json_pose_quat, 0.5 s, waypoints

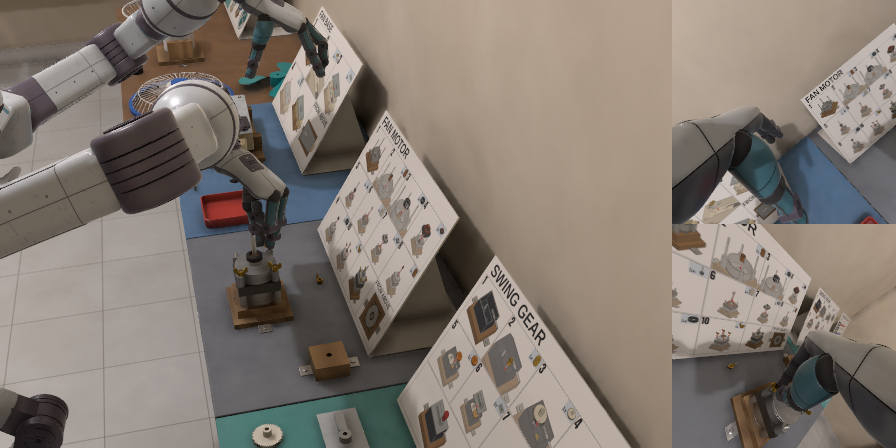R 658 55 132, -3 -21 -98, 76 -64 11, 0, tips 22 50 153, 25 69 155, 9 56 79. L 709 398 320, 0 0 -100, -100 0 0, 119, tips 22 14 152, 30 -130 154, 6 -130 154. Camera 737 -1276 1004, 3 84 -54, 100 -5 -2
{"right": {"position": [0.658, 0.055, 0.132], "rotation": [0.088, 0.903, 0.417, -0.059], "gripper": 0.000, "thumb": [0.022, 0.050, 0.153], "index": [0.025, 0.069, 0.155], "middle": [0.009, 0.056, 0.079]}, "left": {"position": [0.709, 0.398, 0.320], "rotation": [0.001, 0.707, -0.707, 0.000], "gripper": 0.119, "thumb": [0.022, 0.014, 0.152], "index": [0.030, -0.130, 0.154], "middle": [0.006, -0.130, 0.154]}}

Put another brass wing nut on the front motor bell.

{"right": {"position": [0.658, 0.054, 0.127], "rotation": [0.087, 0.902, 0.418, -0.058], "thumb": [0.022, 0.049, 0.153], "index": [0.024, 0.070, 0.155]}, "left": {"position": [0.709, 0.397, 0.321]}}
